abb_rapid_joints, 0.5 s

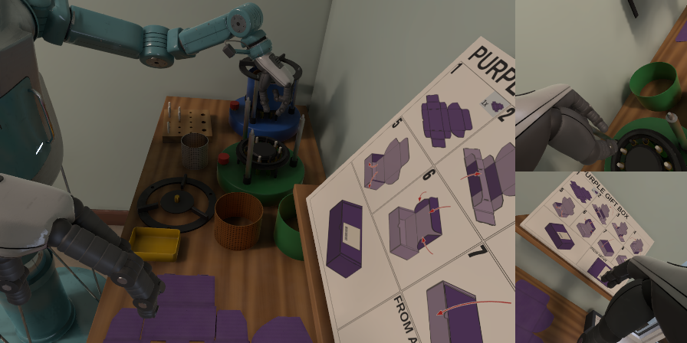R joints 105 77 -64 106 -105 75 -151, 523 -408 445, 29 0 -96, 96 0 29, 96, tips 15 -12 123, 21 106 124, 4 106 125. L joints 68 33 -32 77 51 -83 8, 643 274 249, -2 -6 -100, -97 24 0, 7, tips 15 -31 124, 15 -62 125, 7 -44 74. Torso joints 305. Base. Camera 654 -555 710, -3 78 -63, 99 12 10
T_ROB_R: MoveAbsJ [105.2,77.0,-63.8,106.4,-104.8,74.5,-150.9], vmax, fine, tool0;
T_ROB_R: g_MoveTo 96.0;
T_ROB_R: Set_thumb [15.0,-12.0,123.1];
T_ROB_R: Set_index [21.2,105.6,124.3];
T_ROB_R: Set_middle [4.1,106.3,125.3];
T_ROB_L: MoveAbsJ [68.4,32.9,-31.6,76.8,50.7,-82.9,7.7], vmax, fine, tool0;
T_ROB_L: g_MoveTo 7.1;
T_ROB_L: Set_thumb [15.2,-30.9,124.2];
T_ROB_L: Set_index [15.3,-62.1,125.1];
T_ROB_L: Set_middle [6.6,-44.0,74.0];
Set_torso [304.9];
Set_base [0.0,0.0,0.0];

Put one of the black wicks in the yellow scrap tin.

T_ROB_R: MoveAbsJ [105.2,77.0,-63.9,106.4,-104.8,74.4,-150.9], vmax, fine, tool0;
T_ROB_L: MoveAbsJ [65.0,29.5,-34.3,81.5,36.3,-83.8,33.6], vmax, fine, tool0;
T_ROB_L: g_MoveTo 7.5;
T_ROB_L: Set_thumb [15.3,-30.7,124.3];
T_ROB_L: Set_index [15.0,-62.3,125.0];
T_ROB_L: Set_middle [6.6,-43.5,74.0];
Set_base [-0.1,0.1,0.0];
